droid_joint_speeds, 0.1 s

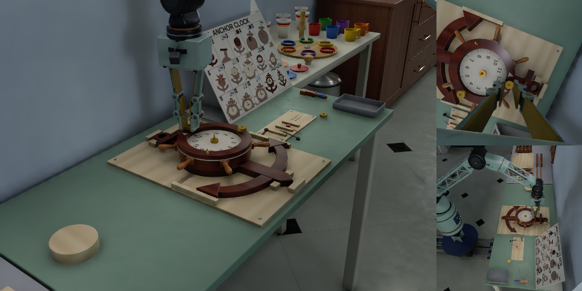R joints 2 51 72 0 57 76, 981 -36 92, 0 0 -100, 98 21 0, 22. Torso joints 38. Base. Camera 175 898 657, 53 -71 -46, -80 -60 -1

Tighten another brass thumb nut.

[0.00, 0.00, -0.01, 0.00, 0.01, 1.55, 0.93, 0.000, 0.000, 0.000, 0.00]
